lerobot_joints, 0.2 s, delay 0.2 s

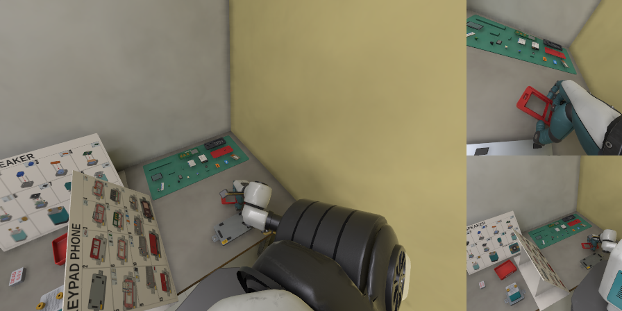R joints -32 35 120 -1 -56 72, 317 -378 26, 14 16 -98, 76 -65 0, 31, tips 16 15 108, 16 79 108, 6 44 68, -10 41 61, -21 40 55. Torso joints 448. Base. Head -48 45. Camera 44 -66 703, 47 -52 -71, -74 -67 0
{"j1.pos": -31.7, "j2.pos": 34.9, "j3.pos": 119.7, "j4.pos": -0.6, "j5.pos": -56.3, "j6.pos": 71.9, "grip.pos": 32, "thumb_x.pos": 15.7, "thumb_y.pos": 15.0, "thumb_z.pos": 108.2, "index_x.pos": 15.8, "index_y.pos": 78.5, "index_z.pos": 107.8, "middle_x.pos": 5.9, "middle_y.pos": 43.7, "middle_z.pos": 68.3, "ring_x.pos": -9.8, "ring_y.pos": 40.9, "ring_z.pos": 60.9, "little_x.pos": -21.4, "little_y.pos": 40.3, "little_z.pos": 55.2, "t1.pos": 448.2, "forward.pos": 0.0, "left.pos": 0.0, "turn_left.pos": 0.0, "pan.pos": -48.0, "tilt.pos": 44.9}

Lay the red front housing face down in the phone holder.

{"j1.pos": -41.7, "j2.pos": 31.7, "j3.pos": 127.1, "j4.pos": -0.9, "j5.pos": -49.2, "j6.pos": 61.1, "grip.pos": 28, "thumb_x.pos": 15.8, "thumb_y.pos": 17.1, "thumb_z.pos": 107.8, "index_x.pos": 15.8, "index_y.pos": 76.2, "index_z.pos": 107.4, "middle_x.pos": 5.9, "middle_y.pos": 43.6, "middle_z.pos": 69.0, "ring_x.pos": -9.9, "ring_y.pos": 41.1, "ring_z.pos": 61.5, "little_x.pos": -21.4, "little_y.pos": 40.0, "little_z.pos": 55.5, "t1.pos": 448.2, "forward.pos": 0.0, "left.pos": 0.0, "turn_left.pos": 0.0, "pan.pos": -48.0, "tilt.pos": 44.9}
